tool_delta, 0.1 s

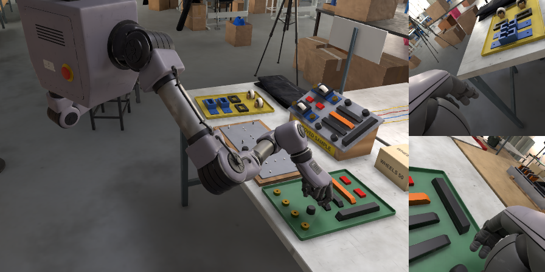R 360 706 840, 0 100 0, 78 1 -63, 36, tips 15 21 124, 23 72 125, 5 72 125, -11 41 66, -27 38 59. L -299 641 1482, 0 100 0, -62 0 -79, 96, tips 15 12 123, 26 -105 124, 5 -106 125, -16 -106 122, -40 -102 103. Base. Camera 773, 1 50 86, 100 -2 0

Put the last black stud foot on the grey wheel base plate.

R500500506500500500499t500500500i500500500m500500500r500500500l500500500 L500500500t500500500i500500500m500500500 B500500500
